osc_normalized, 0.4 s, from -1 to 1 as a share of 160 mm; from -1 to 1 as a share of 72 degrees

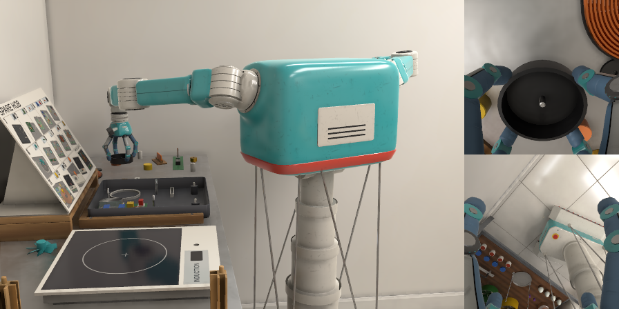R 392 -302 927, -1 1 -100, -93 37 1, 126, tips 0 -73 123, 72 0 123, 0 72 123, -72 0 123. L 584 438 855, -1 0 -100, -16 99 0, 76, tips 0 46 123, 45 0 123, 0 -44 123, -45 0 123. Base. Camera -1195 877 1296, 87 -43 -24, -45 -90 0

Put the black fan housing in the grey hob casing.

[0.000, 0.000, 0.000, 0.000, 0.000, 0.000, -1.00, 0.000, 0.000, 0.000, 0.000, 0.000, 0.000, 0.000, 0.000, 0.000, 0.000, 0.000, 0.000, -0.430, 0.103, 0.188, 0.001, 0.001, 0.044, 0.03, 0.000, 0.000, 0.000, 0.000, 0.000, 0.000, 0.000, 0.000, 0.000, 0.000, 0.000, 0.000, 0.000, 0.000, 0.000]
